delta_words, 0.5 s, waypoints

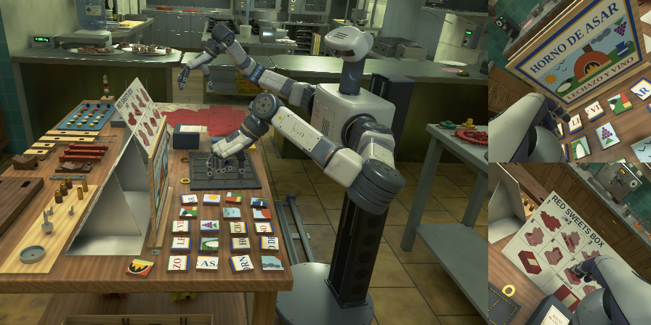R -167 384 1487, 0 100 0, -97 0 -23, 96, tips 15 -12 123, 21 106 124, 4 106 125, -13 107 122, -28 104 102. L -24 482 928, 0 100 0, 98 0 19, 45, tips 15 -4 125, 15 -85 125, 6 -43 74, -10 -40 66, -21 -39 60. Base. Camera 667, 3 43 90, 100 -6 0

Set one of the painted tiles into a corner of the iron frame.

R right 0 L right 49 down 129 near 69 cw 4 close 5t499495500i500501500m500499500r500499500l500499499 B500500500
